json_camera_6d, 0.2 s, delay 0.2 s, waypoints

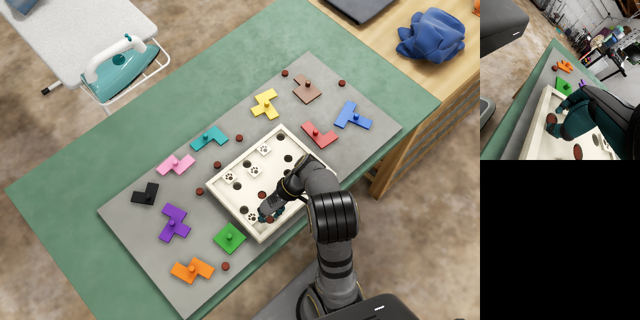R 82 158 1353, 3 47 88, -93 34 -15, 12, tips 13 22 104, 13 57 105, 5 37 55. Base. Camera 1323, -3 -46 -89
{"arm": {"position": [0.082, 0.158, 1.353], "rotation": [0.370, 0.816, -0.444, -0.929, 0.339, -0.150], "gripper": 0.012, "thumb": [0.013, 0.022, 0.104], "index": [0.013, 0.057, 0.105], "middle": [0.005, 0.037, 0.055]}, "base": [0.000, 0.000, 0.000]}

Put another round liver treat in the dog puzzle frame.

{"arm": {"position": [0.081, 0.139, 1.316], "rotation": [0.363, 0.820, -0.442, -0.931, 0.337, -0.139], "gripper": 0.014, "thumb": [0.013, 0.021, 0.104], "index": [0.013, 0.058, 0.105], "middle": [0.005, 0.037, 0.061]}, "base": [0.000, -0.001, 0.001]}
